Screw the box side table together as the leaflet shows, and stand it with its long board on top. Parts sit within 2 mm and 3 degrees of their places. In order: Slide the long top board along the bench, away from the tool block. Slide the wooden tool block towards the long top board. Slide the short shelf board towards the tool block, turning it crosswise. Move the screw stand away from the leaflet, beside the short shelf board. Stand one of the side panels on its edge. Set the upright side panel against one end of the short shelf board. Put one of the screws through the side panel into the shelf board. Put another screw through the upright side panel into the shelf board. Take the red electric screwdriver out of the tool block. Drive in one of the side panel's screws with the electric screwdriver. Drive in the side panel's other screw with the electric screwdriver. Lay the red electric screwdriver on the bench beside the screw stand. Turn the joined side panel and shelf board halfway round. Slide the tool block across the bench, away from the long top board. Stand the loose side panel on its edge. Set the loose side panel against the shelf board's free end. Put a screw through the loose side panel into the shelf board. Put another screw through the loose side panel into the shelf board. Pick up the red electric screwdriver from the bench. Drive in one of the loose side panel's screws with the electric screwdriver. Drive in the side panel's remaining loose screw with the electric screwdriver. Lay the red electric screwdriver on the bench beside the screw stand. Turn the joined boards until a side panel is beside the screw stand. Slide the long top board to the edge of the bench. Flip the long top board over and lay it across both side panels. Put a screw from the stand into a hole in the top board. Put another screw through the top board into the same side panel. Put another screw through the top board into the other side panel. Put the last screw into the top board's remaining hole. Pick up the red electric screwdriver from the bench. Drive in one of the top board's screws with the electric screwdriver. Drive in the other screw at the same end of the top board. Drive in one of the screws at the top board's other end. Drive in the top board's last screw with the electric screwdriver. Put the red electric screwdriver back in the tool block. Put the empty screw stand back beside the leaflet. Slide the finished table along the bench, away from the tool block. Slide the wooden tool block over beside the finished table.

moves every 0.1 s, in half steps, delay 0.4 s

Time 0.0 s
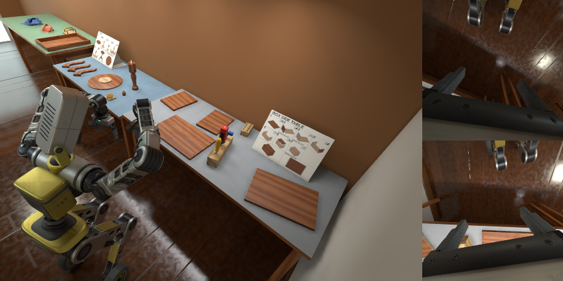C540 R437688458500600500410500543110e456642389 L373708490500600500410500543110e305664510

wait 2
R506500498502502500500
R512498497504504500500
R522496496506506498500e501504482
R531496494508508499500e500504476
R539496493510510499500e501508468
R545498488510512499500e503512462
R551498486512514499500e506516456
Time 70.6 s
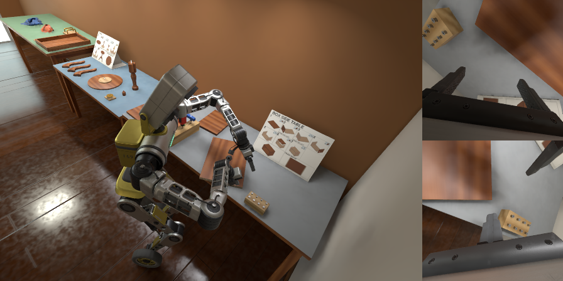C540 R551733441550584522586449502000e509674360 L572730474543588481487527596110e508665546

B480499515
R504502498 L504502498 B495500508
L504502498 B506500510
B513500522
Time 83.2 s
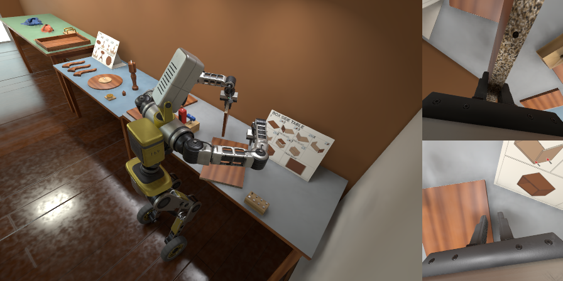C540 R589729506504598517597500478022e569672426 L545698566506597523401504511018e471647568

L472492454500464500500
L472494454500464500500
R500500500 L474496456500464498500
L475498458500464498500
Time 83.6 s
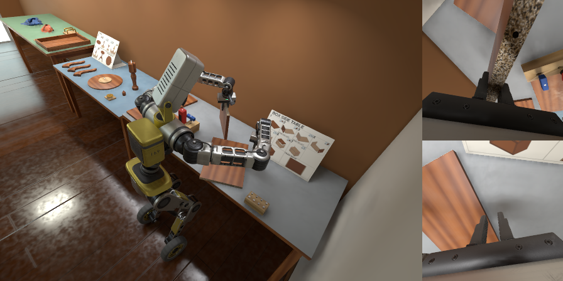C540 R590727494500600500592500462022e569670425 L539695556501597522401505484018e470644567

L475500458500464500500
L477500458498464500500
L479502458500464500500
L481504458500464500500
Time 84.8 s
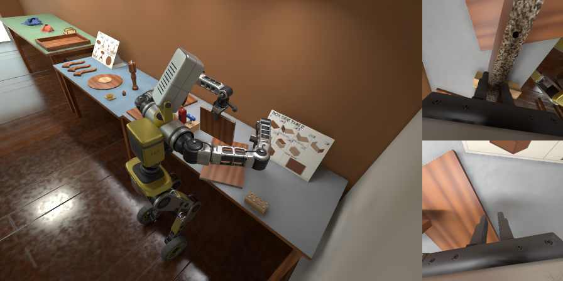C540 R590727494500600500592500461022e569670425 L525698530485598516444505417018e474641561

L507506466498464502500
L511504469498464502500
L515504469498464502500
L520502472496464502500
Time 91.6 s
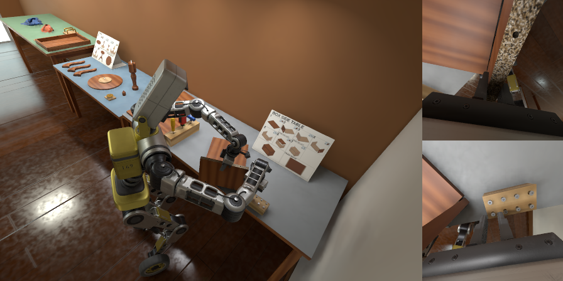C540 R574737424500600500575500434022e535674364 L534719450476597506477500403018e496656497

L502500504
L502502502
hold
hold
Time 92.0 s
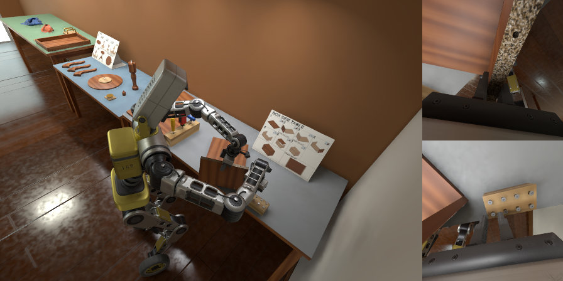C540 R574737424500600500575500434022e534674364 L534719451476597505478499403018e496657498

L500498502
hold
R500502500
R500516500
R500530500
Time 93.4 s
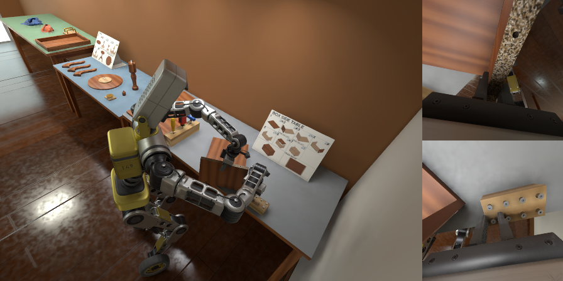C540 R574745424500600500576500434022e534678365 L534720451476597505478499403018e496657498

R500500500500500500497
hold
R498500500500500500497
hold
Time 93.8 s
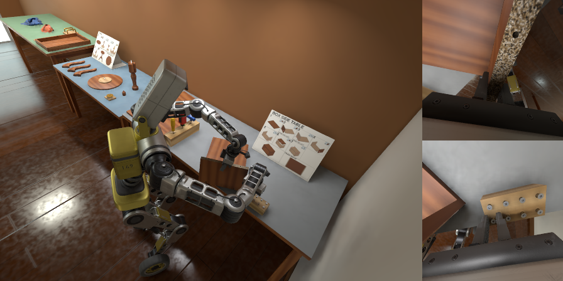C540 R574745424500600500576500434016e534678365 L534720451476597505478499403018e496657498

R500500500500500500497
hold
hold
hold
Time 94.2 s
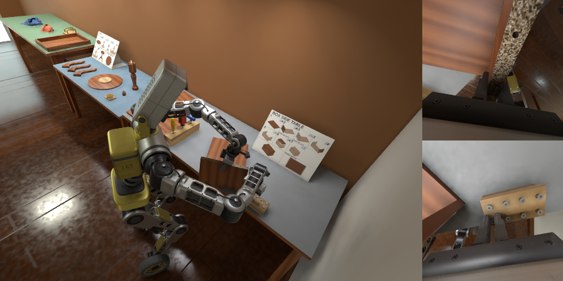C540 R574745424500600500576500434010e534678365 L534720451476597505478499403018e496657498

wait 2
R500480500
R500460500
R498436500
R492426497504498498500
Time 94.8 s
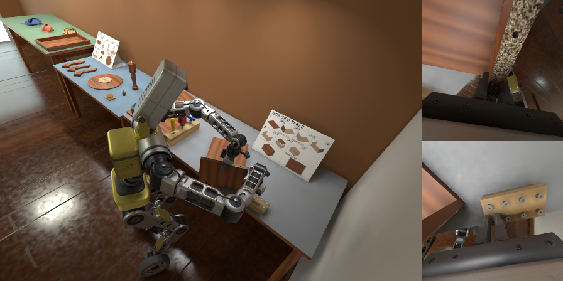C540 R574745424500600500576500434009e534678365 L534720451476597505478499403018e496657498

R467434487523494494500
R436456479543492489500
R413482481553488484500
R406500490556486480500
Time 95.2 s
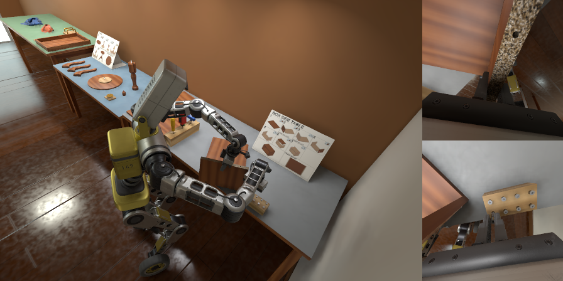C540 R574733424500600501576500435009e534673363 L534720451476597505478499403018e496657498

R406518500556486478500
R407530506556486476500
R409540515556486476500
R416540517552488476500
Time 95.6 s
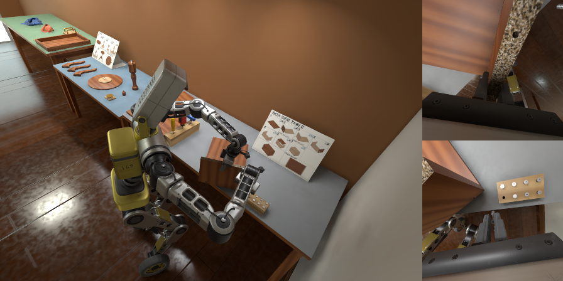C540 R560727421509595531581511442009e522673344 L534720451476597505478499403018e496657498

R443528513538494483500
R469516508521496490500
R481510507512496495500
R483510507510498495500
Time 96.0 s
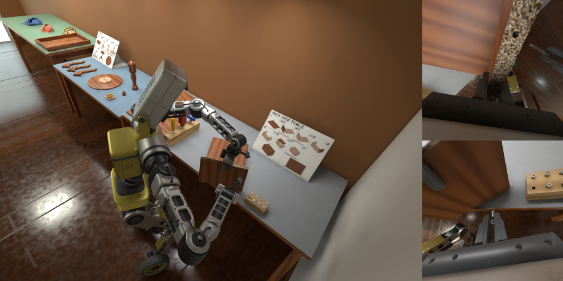C540 R539735423520569570589517458009e498670325 L534720451476597505478499403018e496657498

R486510505508498495500
R490510503508500495500
R490512503508500495500
R481510509510496495500
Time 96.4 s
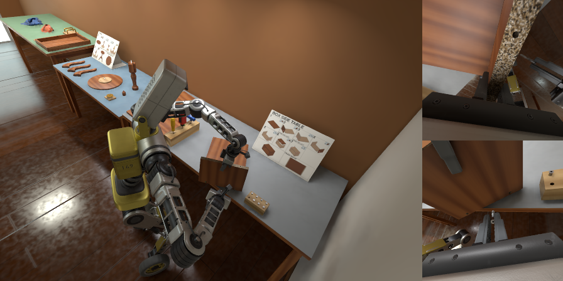C540 R533738424522558578591516462009e496670324 L534720451476597505478499403018e496657498

R477508508512494495500
R482508505512496497500e502510500 Le500502496
R471520512521494492500e508532503
R450536524536492479500e529558518
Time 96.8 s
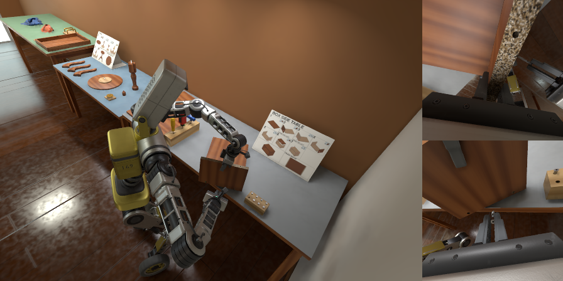C540 R530740425524552582592514464009e497670325 L534720451476597505478499403018e496657498

R437544535547492470500e549582540
R433550539551492466500e555608561
R444540542544494474500e541606564
R469520542528496482500
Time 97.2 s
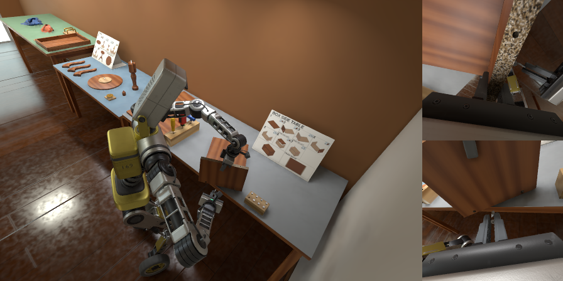C540 R523745428524535591595512470009e501676327 L534720451476597505477499403018e496658498

R489508531513498491500
R499502516
hold
hold
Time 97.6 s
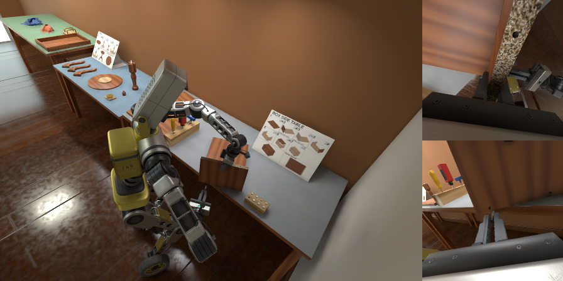C540 R512753437523502597597501477009e509696339 L534720451476597505477499403018e496658498

hold
R502500506
R503500512
R505500516
R505500518
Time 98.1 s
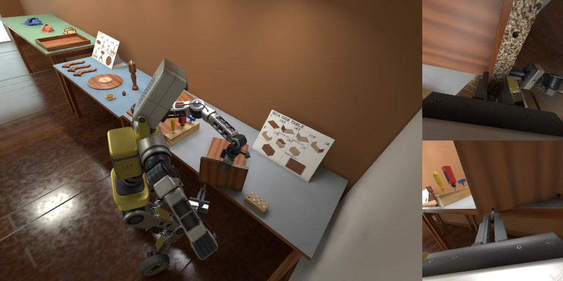C540 R512753439523500597597500477009e510698340 L534720451476597505477499403018e496658498

R504498520
R504498522
R504500520
R505500516
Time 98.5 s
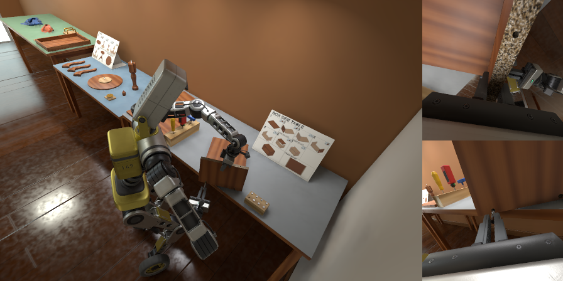C540 R513753442523500597597500477009e511699342 L534720451476597505477499403018e496658498

R503500510
R502500506500500500514
hold
hold
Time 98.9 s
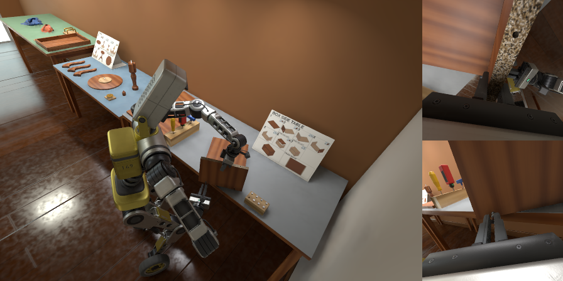C540 R513753446522500597597500478009e512701344 L534720451476597505477499403018e496658498

hold
hold
hold
R497500490
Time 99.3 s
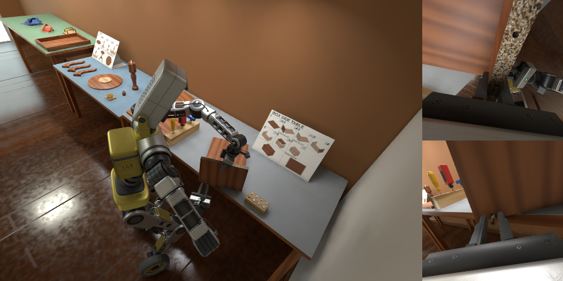C540 R514753447522500597597500478023e512701344 L534720451476597505477499403018e496658498

R498500476498502500500
R514494457489504507500
R535486445479506514500
R561480445466508521500
R580476448456510526500
R588470451454512528500
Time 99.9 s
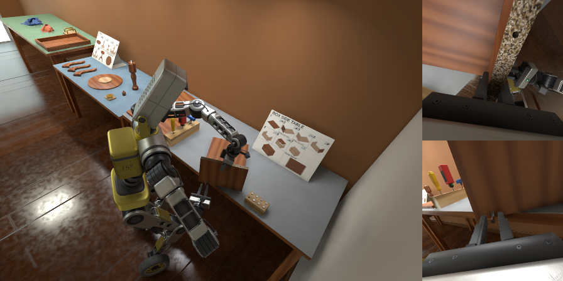C540 R514753444523502597597500477023e511698341 L534720451476597505477499403018e496658498

R582470455456512528500
R557480469468508519500
R532490483483506511500
R521496490489504507500
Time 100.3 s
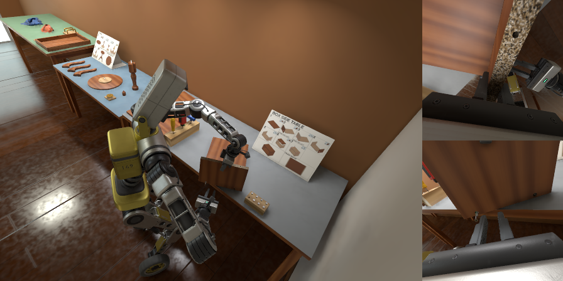C540 R525749433527527593595508470023e506683332 L534720451476597505477499403018e496658498

R521494490492504505500e502490500
R519494491492504505500e508482503 Le500496496
R519494491492502505500
R517494491492502505500
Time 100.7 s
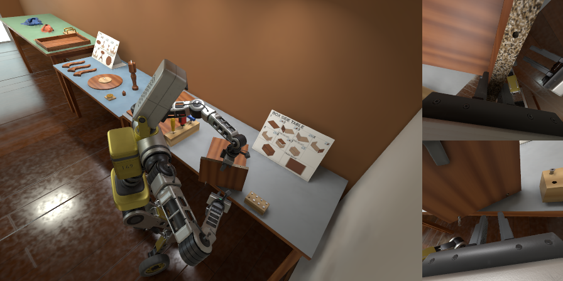C540 R539745426527552581591515460023e502674327 L534720451476597505477499403018e496658498

R517494489492502505500
R519492491492502505500
R523490490489504507500
R550482482477510516500
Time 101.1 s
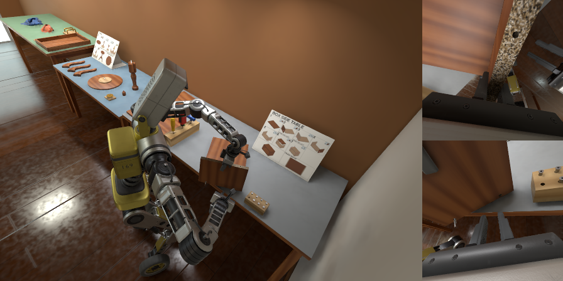C540 R543743424527559577589515457023e502672327 L534720451476597505477499403018e496657498

R578472474462516523500e540484523 Le498498498
R594466480454520526500e569476544
R601464488448522526500e590464572
R594474510444518524500e608460605
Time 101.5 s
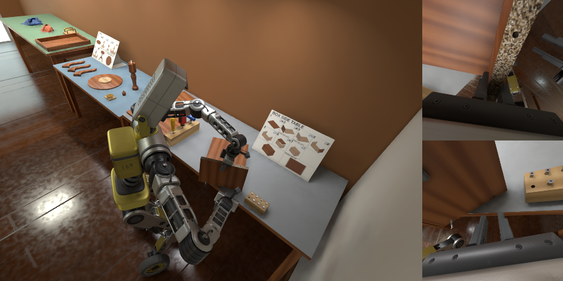C540 R547741422525566571587517453023e503671328 L534720451476597505477499403018e496657498

R580490533440510523500e613458640
R562508551440500525500
R543520560446494526500
R519518542466494517500
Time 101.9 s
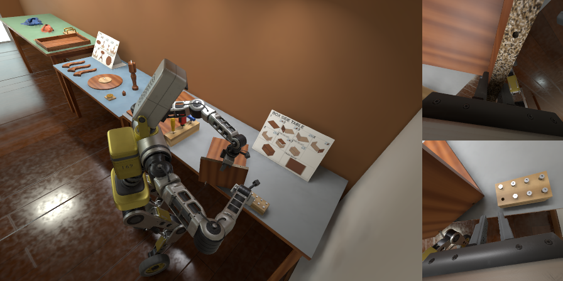C540 R567735418518589541576514437023e521664342 L534720451476597505477499403018e496657498

R505508518488496505500
hold
hold
R498502500
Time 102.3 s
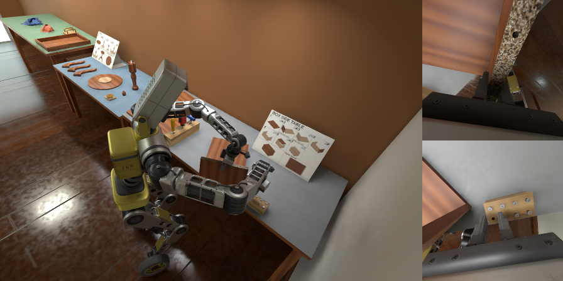C540 R579736429501600502575501434023e537661374 L534720451476597505477499403018e496658498

hold
R500508500
R500522500
R500534500
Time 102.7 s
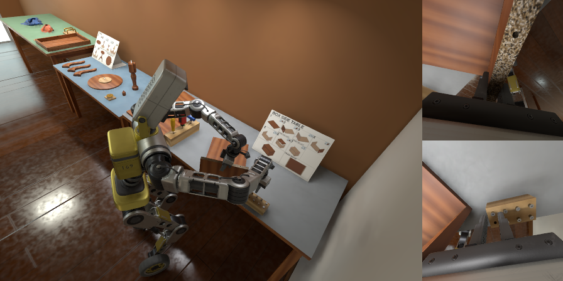C540 R579737430500600500576500435023e538661374 L534720451476597505477499403018e496658498

R500538500
R500530500
R500514500
hold
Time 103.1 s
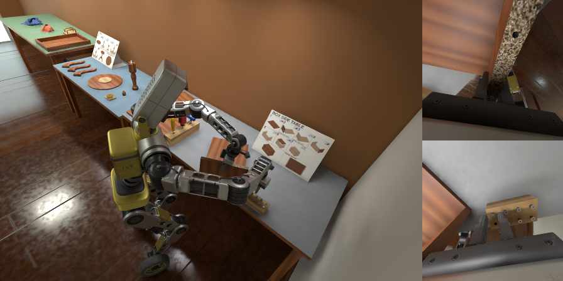C540 R579740429500600500576500435023e538663375 L534720451476597505477499403018e496658498

hold
R500500500500500500497
hold
R500498500500500500497
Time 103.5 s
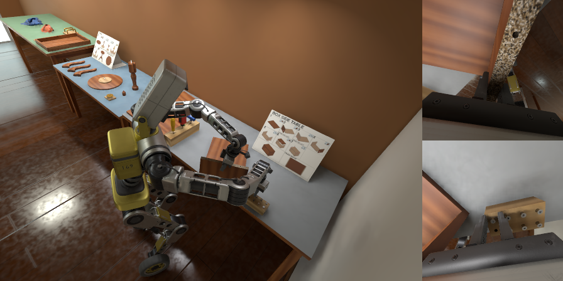C540 R579745429500600500576500435023e538665375 L534720451476597505477499403018e496658498

hold
R500500500500500500497
R500500500
R500500500500500500497
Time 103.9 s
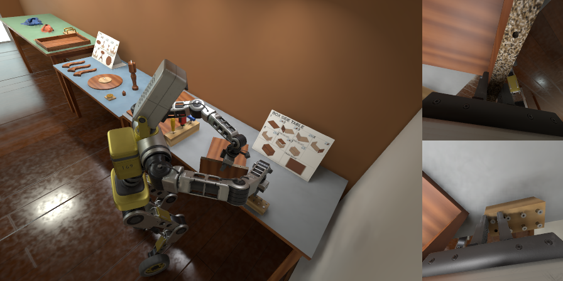C540 R579745429500600500576500435017e538665375 L534720451476597505477499403018e496658498

hold
R500500500500500500497
hold
hold
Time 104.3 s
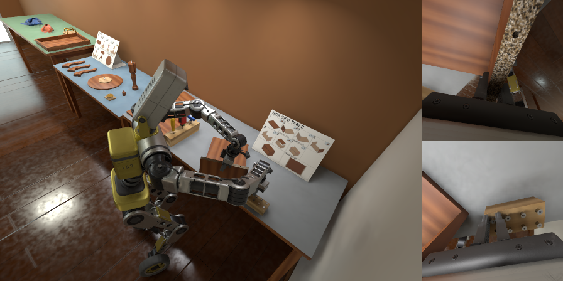C540 R579745429500600500576500435011e538665375 L534720451476597505477499403018e496658498

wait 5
R500482500
R500460500
R500436500
R498424494502502496500
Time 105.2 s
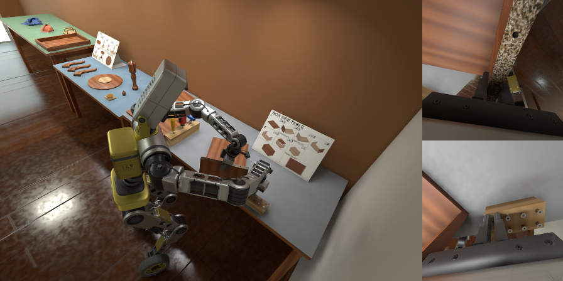C540 R579745429500600500576500435009e538665375 L534720451476597505477499403018e496658498

R492422471512506481500
R484430449523508464500
R477444440536508457500
R470458445542506457500
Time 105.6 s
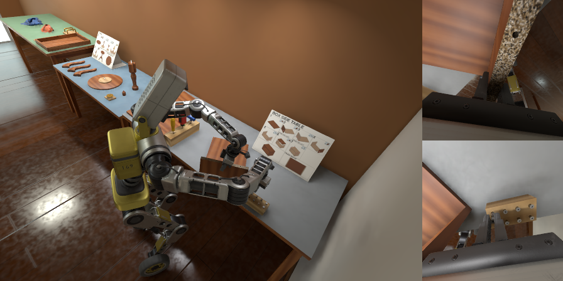C540 R579733429501600501575500434009e537660372 L534720451476597505477499403018e496658498

R468476453545502460500
R465490461547498460500
R460506471549492464500
R457518480549486468500
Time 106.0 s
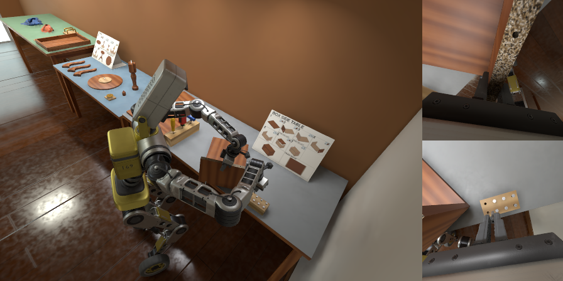C540 R575720418531593522570494429009e522659344 L534720451476597505477500403018e496658498

R456530492549482470500
R458536503546478474500
R472530502534484479500
R488520503521492488500e508488501
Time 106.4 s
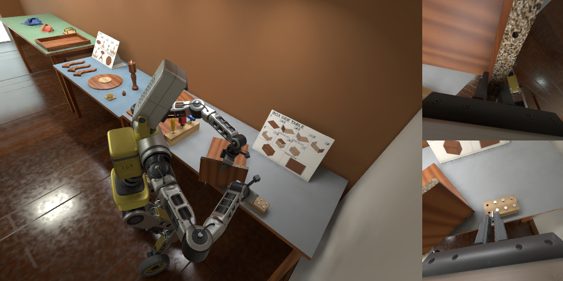C540 R567721411551567554573499432009e497670325 L534720451476597505477500403018e496658498

R487516511513490493500e520488506
R485516513510488495500e520496506
R489516509512492495500
R489516509512492495500
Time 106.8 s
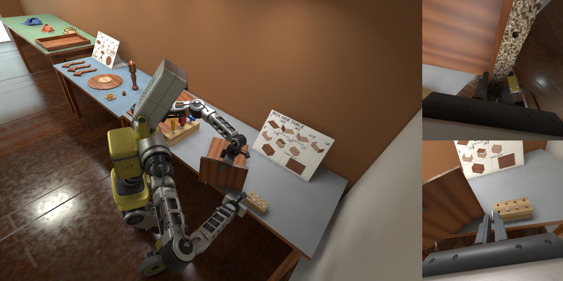C540 R560727411553543573580503440009e490670322 L534720451476597505477500403018e496657498

R491516507510492495500
R490516505510492495500
R487528513515488491500
R482556529525476486500e567536540
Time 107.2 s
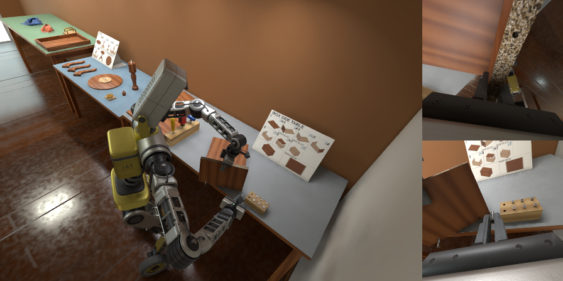C540 R558731413549534580585505447009e494670323 L534720451476597505477500403018e496657498

R480576543532468483500
R484584549532468483500
R492568552523474484500
R498542548513484491500
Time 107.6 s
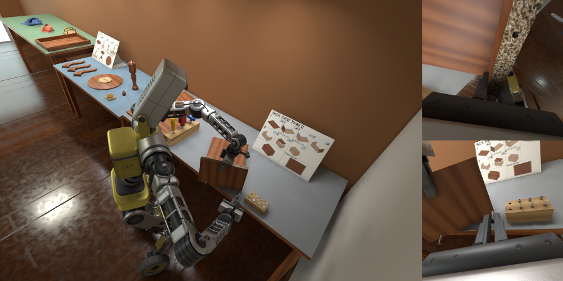C540 R555738417541521589590504457009e503674328 L534720451476597505477500403018e496657498

R505518537506492497500
R505506516
R502502504
hold
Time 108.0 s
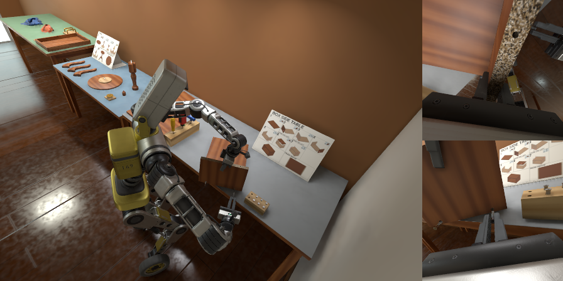C540 R553752426525502597597501475009e516687341 L534720451476597505477500403018e496657498

hold
R502500504
R503500512
R505498518
R504498520
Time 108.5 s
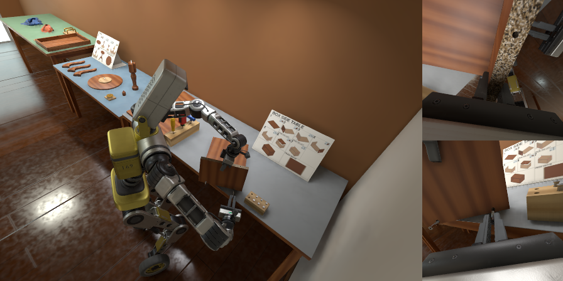C540 R553753429523500597597501477009e519691346 L534720451476597505477500403018e496658498

R504500520
R504500520
R504500520
R503500518
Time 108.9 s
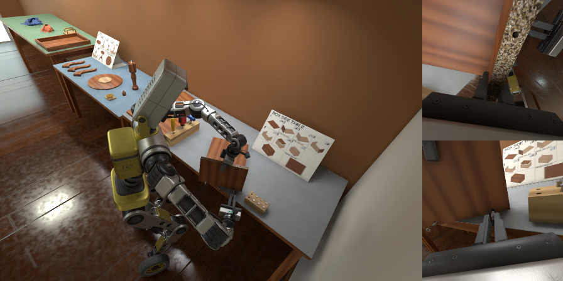C540 R554753432523500597597500477009e520692347 L534720451476597505477500403018e496657498

R503500510
R502500506500500500514
hold
hold
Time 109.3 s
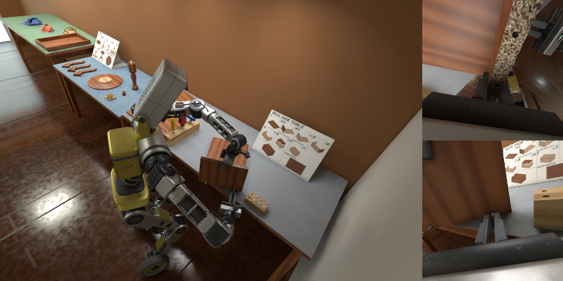C540 R555753437523500597597500477009e521693349 L534720451476597505477500403018e496657498

hold
hold
hold
R497500488 L500502500502500500526
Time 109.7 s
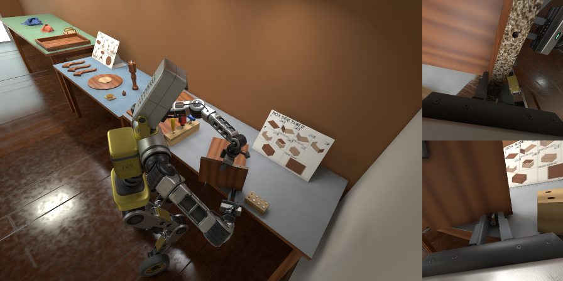C540 R555753438523500597597500477023e522693350 L534720451476597505477500403018e496657498

R494500473 L500498500502500500527
R488500447 L498486500500500500500
R482494428 L500468500
R479464436 L500446500
R479430456 L498430500
R480406472 L493428511500498498500
